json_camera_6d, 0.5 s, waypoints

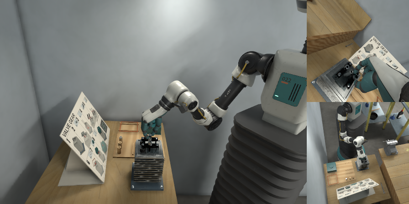R -16 141 819, -11 89 45, -94 5 -33, 6, tips 9 32 124, 25 61 125, 7 45 69, -10 42 62, -22 41 56. Base. Camera 698, 8 -90 -43
{"arm": {"position": [-0.016, 0.141, 0.819], "rotation": [0.317, 0.457, -0.831, -0.942, 0.049, -0.333], "gripper": 0.006, "thumb": [0.009, 0.032, 0.124], "index": [0.025, 0.061, 0.125], "middle": [0.007, 0.045, 0.069], "ring": [-0.010, 0.042, 0.062], "little": [-0.022, 0.041, 0.056]}, "base": [0.000, 0.000, 0.000]}

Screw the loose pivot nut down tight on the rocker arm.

{"arm": {"position": [-0.016, 0.141, 0.819], "rotation": [0.317, 0.457, -0.831, -0.942, 0.049, -0.333], "gripper": 0.000, "thumb": [0.018, 0.046, 0.122], "index": [0.022, 0.045, 0.122], "middle": [0.007, 0.045, 0.069], "ring": [-0.010, 0.042, 0.061], "little": [-0.022, 0.041, 0.055]}, "base": [0.001, 0.000, 0.000]}
